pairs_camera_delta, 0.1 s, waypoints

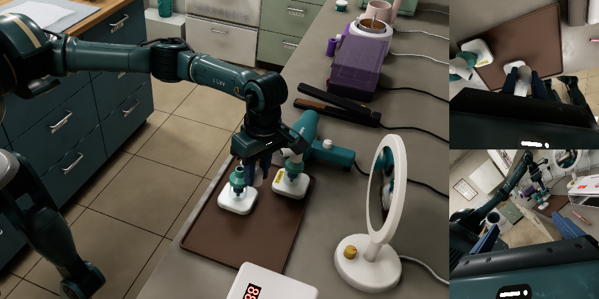R -358 156 577, 66 -42 62, 66 72 -21, 110. L 66 55 869, -3 75 66, -81 37 -46, 28. Camera 767, 3 -75 -66

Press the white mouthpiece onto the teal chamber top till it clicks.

R: position x=+0 y=+0 z=+0 | L: position x=-10 y=-24 z=+14 rotation rx=+1.1 ry=-24.7 rz=-20.9 grip=-10
